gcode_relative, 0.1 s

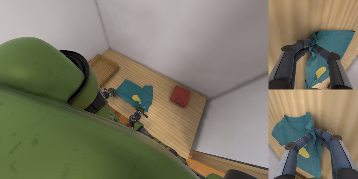R 326 96 34, 42 0 -91, -91 1 -42, 2, tips 0 -8 145, 12 10 147, -12 12 145. L 329 441 35, 41 -1 -91, 91 -1 41, 0, tips 0 4 144, 12 -13 145, -12 -12 146. Base. Camera 84 36 960, 38 25 -89, 55 -84 0

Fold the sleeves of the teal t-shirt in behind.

T1 G91 G1 X-2.1 Y0.2 Z-1.6 A-0.1 B-0.3 C0.0 S0.0
T2 G91 G1 X-2.1 Y-0.2 Z-1.2
